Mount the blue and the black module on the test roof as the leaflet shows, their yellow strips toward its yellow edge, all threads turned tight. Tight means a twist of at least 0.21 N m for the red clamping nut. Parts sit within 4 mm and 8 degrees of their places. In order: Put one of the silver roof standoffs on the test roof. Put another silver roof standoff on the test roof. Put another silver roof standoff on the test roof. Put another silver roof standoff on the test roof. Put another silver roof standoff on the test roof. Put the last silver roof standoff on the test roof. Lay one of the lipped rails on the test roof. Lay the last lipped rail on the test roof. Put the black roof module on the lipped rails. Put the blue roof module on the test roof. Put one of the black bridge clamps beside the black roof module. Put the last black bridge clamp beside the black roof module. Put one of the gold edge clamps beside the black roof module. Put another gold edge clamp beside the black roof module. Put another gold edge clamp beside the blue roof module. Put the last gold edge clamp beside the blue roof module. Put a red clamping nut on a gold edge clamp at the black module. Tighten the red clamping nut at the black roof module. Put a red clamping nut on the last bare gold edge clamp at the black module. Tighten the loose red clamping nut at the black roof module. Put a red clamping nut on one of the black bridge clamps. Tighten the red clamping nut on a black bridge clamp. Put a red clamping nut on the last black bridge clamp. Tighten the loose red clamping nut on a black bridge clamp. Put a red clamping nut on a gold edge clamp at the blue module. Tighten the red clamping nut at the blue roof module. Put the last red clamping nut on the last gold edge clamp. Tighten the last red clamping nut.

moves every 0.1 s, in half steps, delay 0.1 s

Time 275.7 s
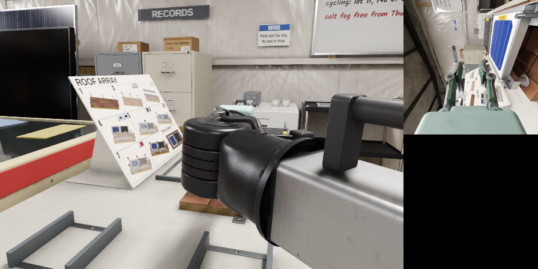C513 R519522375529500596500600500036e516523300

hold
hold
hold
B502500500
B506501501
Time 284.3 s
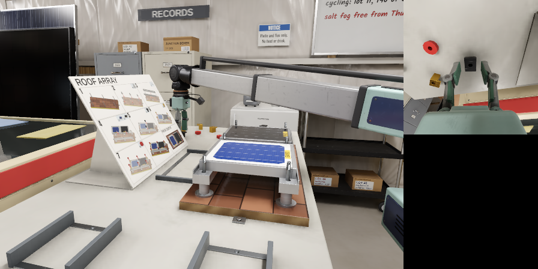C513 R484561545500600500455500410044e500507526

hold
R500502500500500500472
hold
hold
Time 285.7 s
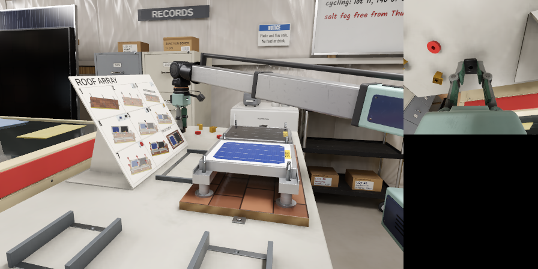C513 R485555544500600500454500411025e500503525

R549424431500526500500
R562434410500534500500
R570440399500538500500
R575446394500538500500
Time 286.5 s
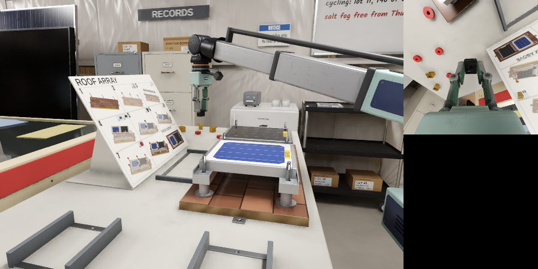C513 R505535514500600500424500435025e520484498

R582492385500544500500
R582498385500544500500
R582500385498544499500
R582500385498542499500
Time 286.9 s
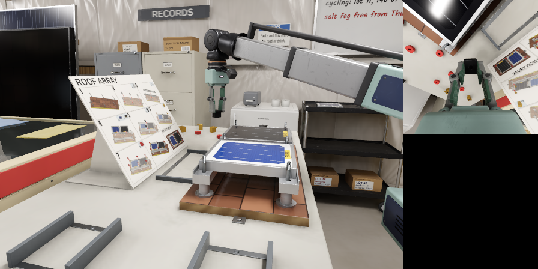C513 R519533495500600500410500456025e533483480

R582500385498542499500
R582502385500542500500
R582502385500542500500
R582500385500544500500
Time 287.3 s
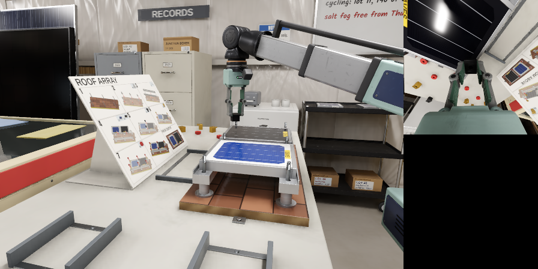C513 R532533476500600500402500479025e547484461

R582500385498544499500
R582502385498544499500
R582502385498542499500
R581502386498542499500
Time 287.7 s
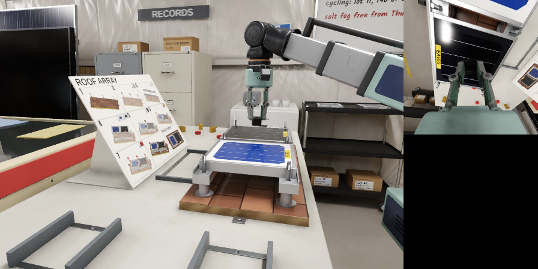C513 R546533457500600500400500504025e561485442

R576502393500540500500
R560500414500532500500
R545502440500522500500
R524500467498512499500
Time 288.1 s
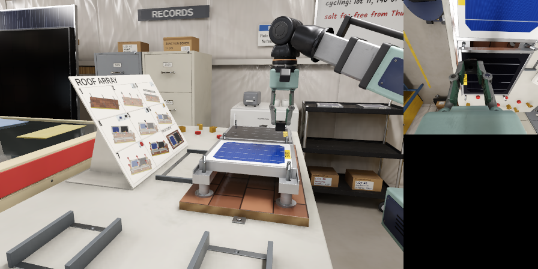C513 R558534440500600501403499525025e573486425

R513500484498506499500
hold
R502500496
hold
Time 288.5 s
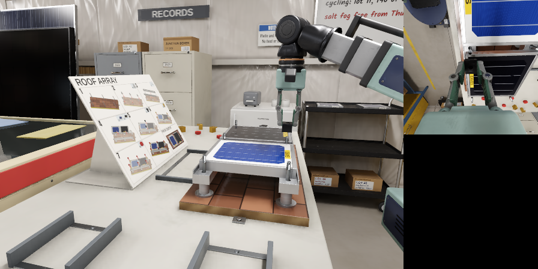C513 R560534437500600500404500529025e577487421

hold
hold
R490500502
R474502502
R448502505
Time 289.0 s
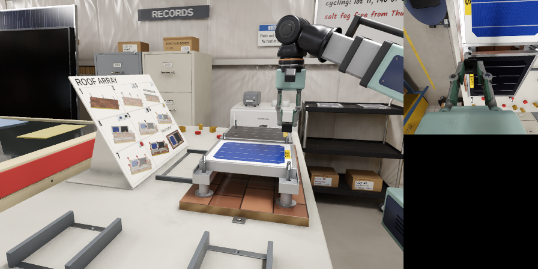C513 R560534437500600500404500529025e576487421

R425502506
R410502508
R410504508
R427514505
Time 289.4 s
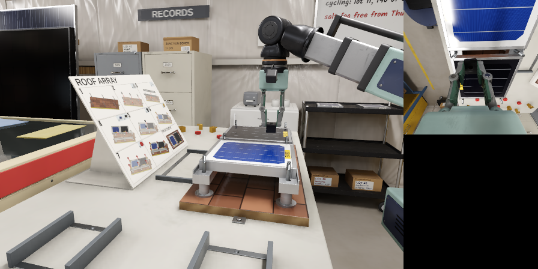C513 R548534438500600500404500529025e567486423

R446524504
R470530502
R486530502
R496522500
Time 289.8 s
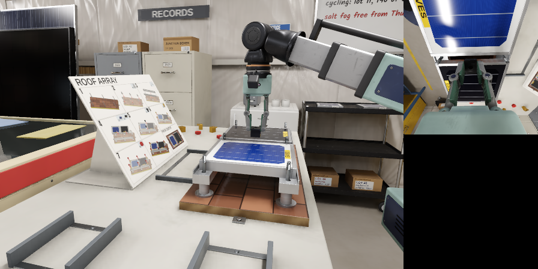C513 R539538439500600500404500529025e557489424

R500516500
hold
R500504500
hold
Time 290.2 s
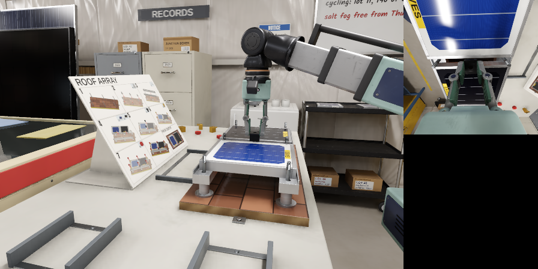C513 R539541439500600500404500529025e557491424

hold
R500504500
R500508500
R501510503
R502506505
R502502505
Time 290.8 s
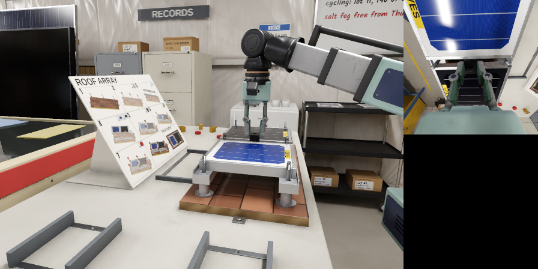C513 R539542439500600500404500529025e557492424

hold
hold
R500498500
R500490500
R501480498
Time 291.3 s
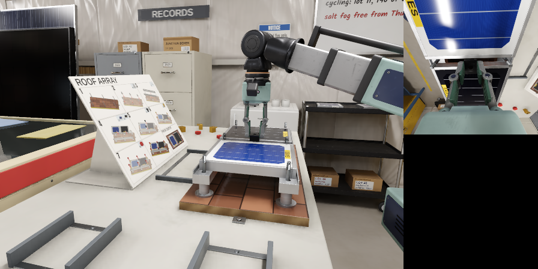C513 R539542440500600500404500529025e557492425

R501464498
R504454497
R517458498
R536470496
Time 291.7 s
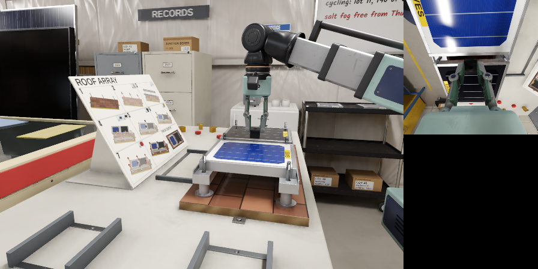C513 R539537439500600500404500529025e557488424

R562486494
R582496490
R589502489
R582504490
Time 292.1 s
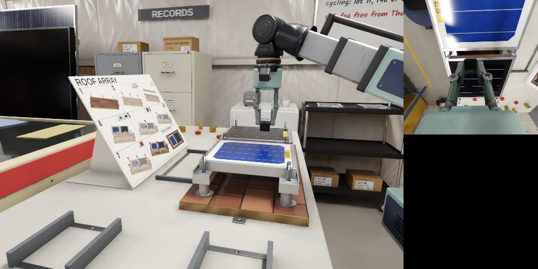C513 R547533438500600500404500529025e565486423

R562502494
R540500496
R523500498
hold
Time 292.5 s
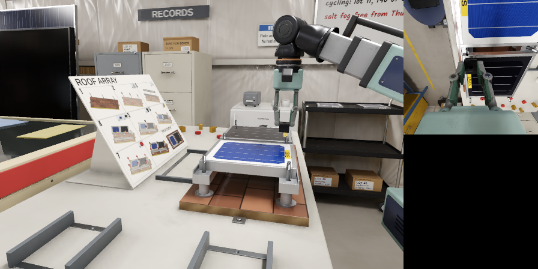C513 R559534437500600500404500529025e576487421

hold
hold
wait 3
R497500492
R495502484
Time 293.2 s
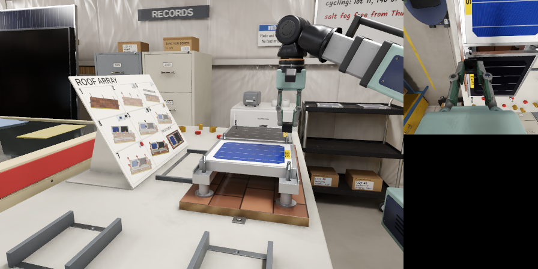C513 R560534437500600500404500529025e577487421

R494502477
R493504478
R497506485
R499508493
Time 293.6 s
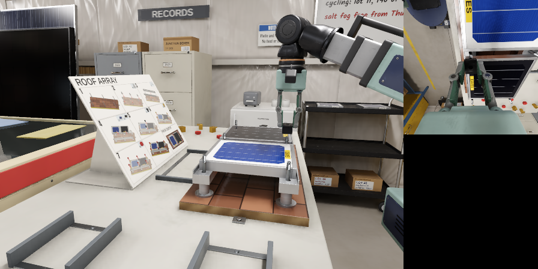C513 R559534434500600500404500529025e576487418

R499508497
R500508500
R500510500
R500510500
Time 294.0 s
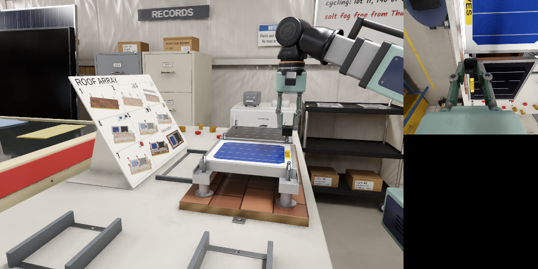C513 R559536433500600500404500529025e576488418

R501510498504502502500
R502510496507502504500
R503512495508500506500
R503512495510500507500
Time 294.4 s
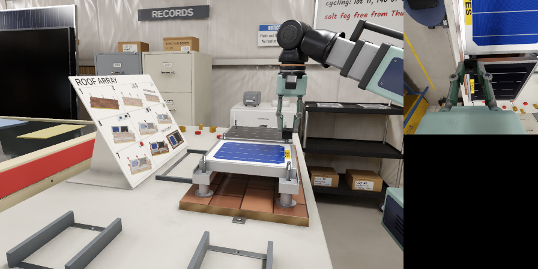C513 R559537433499600502404498530025e577490417

R502514496
R502512496
R501512498
R501510498
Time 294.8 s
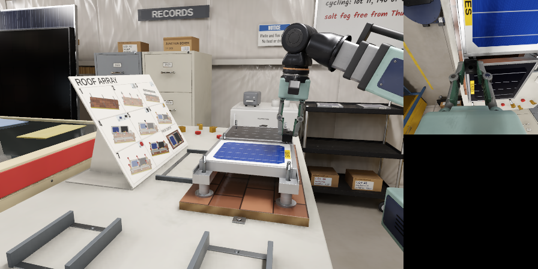C513 R559539432496600506405494529025e579492414

R500510500496500498500
R499508502493500496500
hold
hold
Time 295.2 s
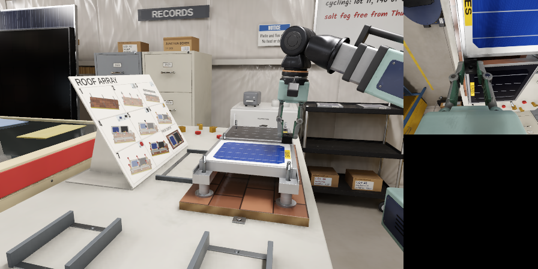C513 R559541433497600504405496530025e579493414

hold
hold
R499504502497500496500
R499510502496500495500
R499516502494500495500
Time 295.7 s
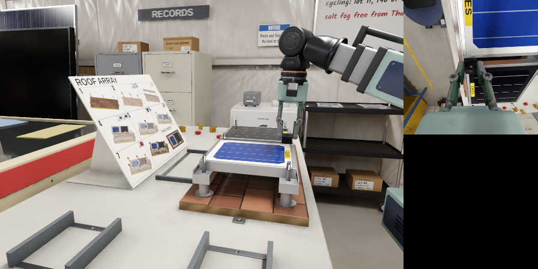C513 R559541433498600503405497530025e578493415

R499518502495500497518
R499514502
hold
hold
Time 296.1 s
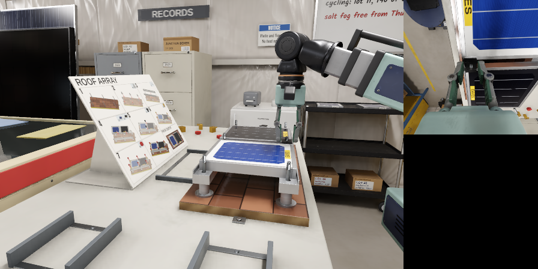C513 R559544433500600500404500530039e576495417

hold
hold
R501480503
R502462510
R506456537500502500500
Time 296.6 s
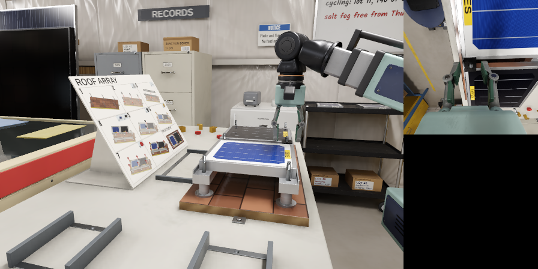C513 R559543433500600500404500530043e576495417

R509464570500506500500
R515478602500508500500
R517490624500510500500
R519496634501510498500
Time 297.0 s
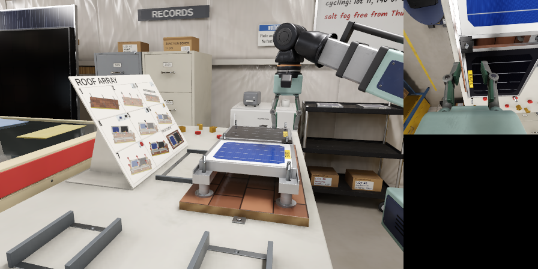C513 R561537445500600499405500532043e577489426

R520498636501510498500
R520500636503510499500
R520500636502510501500
R519500638502512501500
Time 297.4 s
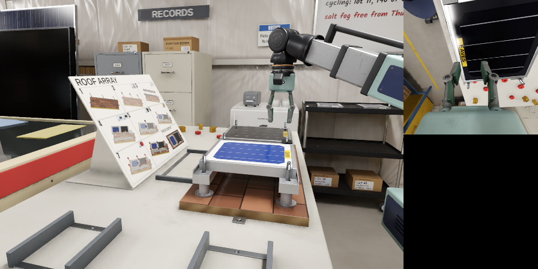C513 R564537468500600500408500538043e578488446

R519500638500512500500
R521500639501512498500
R521500639501510498500
R522500637503510499500
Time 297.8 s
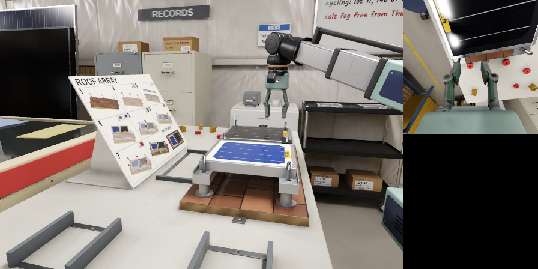C513 R567537491500600499410500544043e579487467

R520500636502510501500
R520500636502510501500
R519500638500512500500
R519500638500512500500
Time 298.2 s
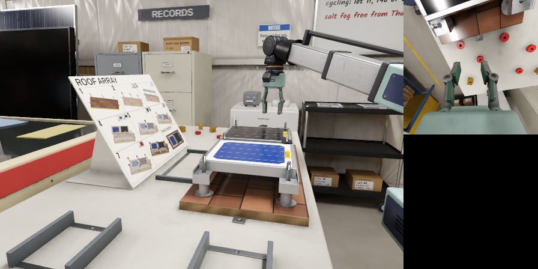C513 R571537513500600500413500549043e581487489

R519500638501512498500
R520506636501510498500
R520512636503510499500
R519524634502510501500
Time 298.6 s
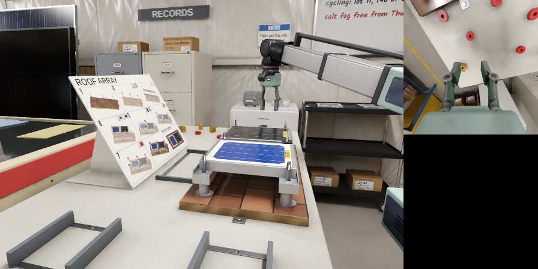C513 R574537536500600499416501555043e582486511

R520534632502510501500
R518550626500510500500
R518562622500510500500
R517570615500510500500
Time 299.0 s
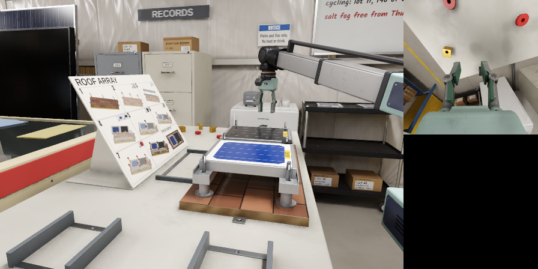C513 R577543558500600500420500560043e585490532

R515570607502508501500
R513558583502506501500
R508542558
R504522531501502498500
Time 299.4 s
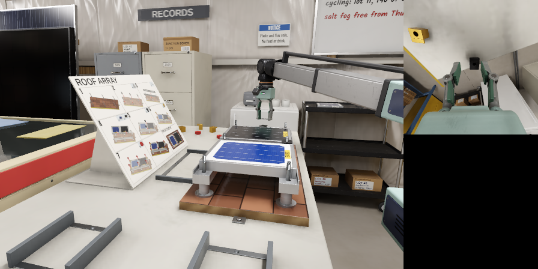C513 R579554574500600500422500563043e587500550

R502512517
hold
hold
hold
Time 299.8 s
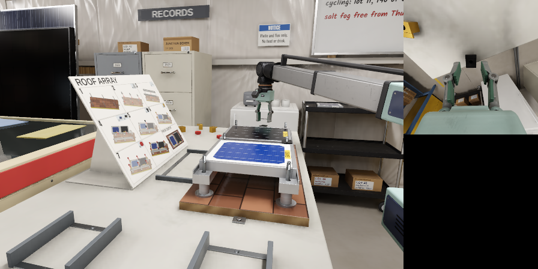C513 R580556578500600500423500564043e587503554

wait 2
R500514500500502500500
R500526500
R500536500500504500500
R500534500
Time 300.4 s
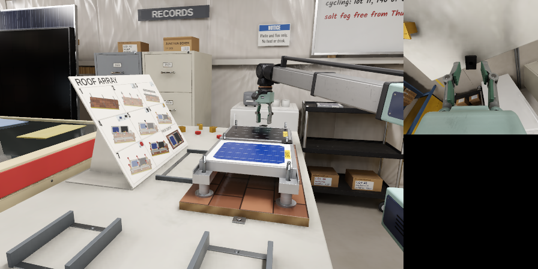C513 R580559578500600500423500564043e587504554

R500522500
hold
hold
R500502500500500500472
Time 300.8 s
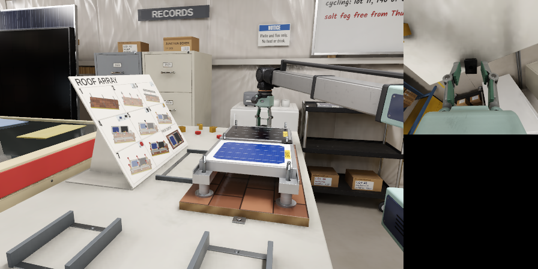C513 R580562578500600500424500565043e587508554

hold
R500500500
hold
hold
hold
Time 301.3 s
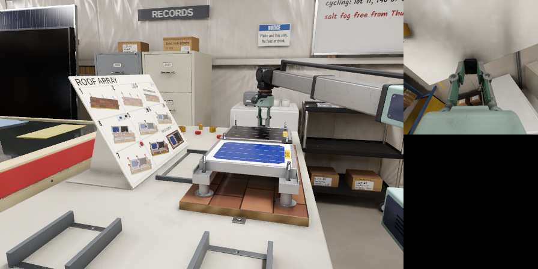C513 R580563578500600500424500565025e587508554

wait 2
R500480500
R498458499
R494430490
R489414474500498500500
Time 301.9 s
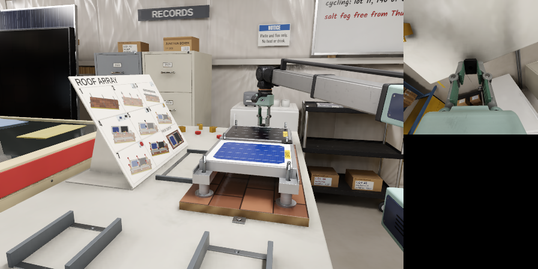C513 R580560578500600500424500565025e587506554

R475420444500494500500
R462434417500492500500
R450448396500490500500
R446454387500490500500
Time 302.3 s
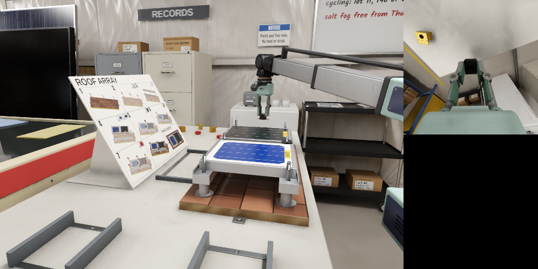C513 R576547570500600500423500563025e584494547

R446454382499490502500
R444456381499490502500
R444460381499488502500
R443464379498488499500
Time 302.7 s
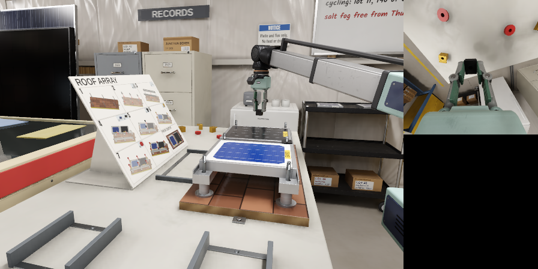C513 R567539551500600500419500559025e576488528

R442472376498488499500
R442476376498490499500
R442484376500490500500
R442492376500488500500
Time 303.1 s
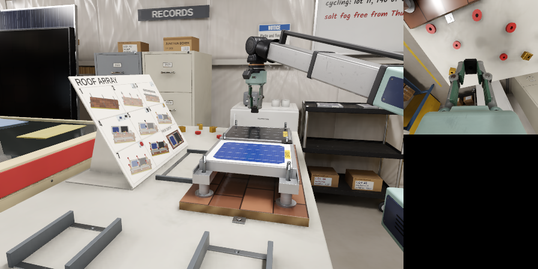C513 R558534531500600500415500553025e568484509

R442498376500488500500
R442500376499488502500
R441500375499488502500
R442500373497488501500
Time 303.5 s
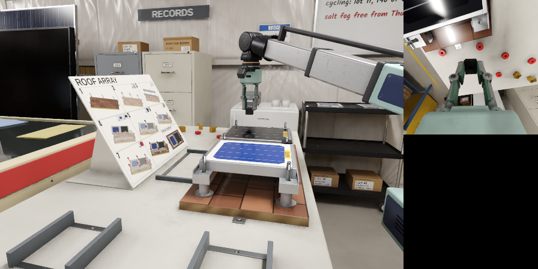C513 R548533510500600501412500547025e561483490

R442502373498488499500
R443502374498488499500
R442502376500490500500
R442500376499490502500
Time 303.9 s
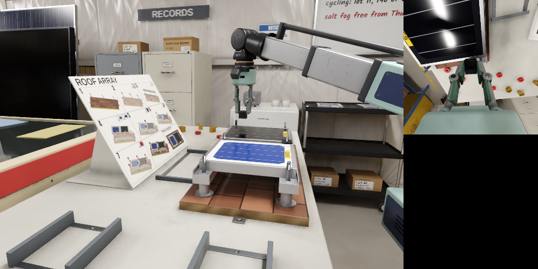C513 R538533489500600500409500541025e553484470

R441500375499488502500
R441500375499488502500
R442502376500488500500
R447502385500490500500
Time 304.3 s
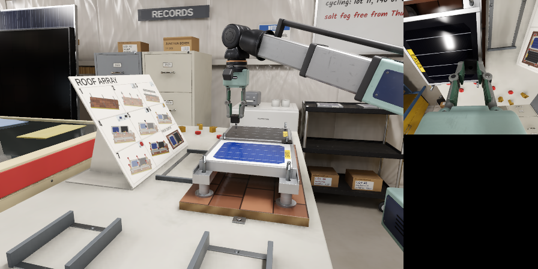C513 R528533469500600500406500535025e545484452

R457502408498492499500
R470500435
R483500464497496501500
R492500480
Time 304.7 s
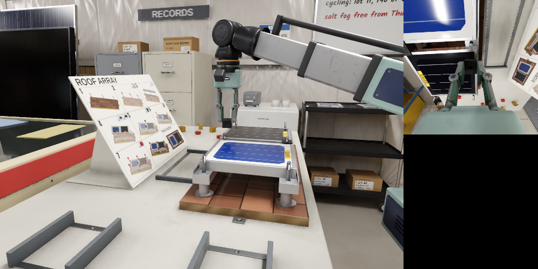C513 R521534452501600500405500531025e539485437

hold
R499500497
hold
hold
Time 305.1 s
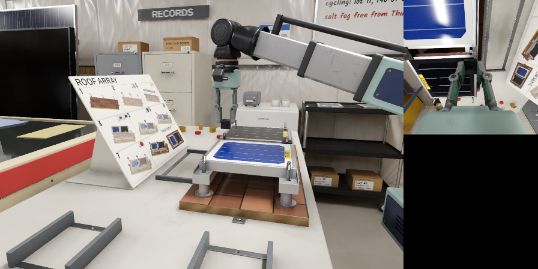C513 R520534450500600500404500529025e539485435

hold
R497500492
R495502484
R493502478
R493504478
R495506484
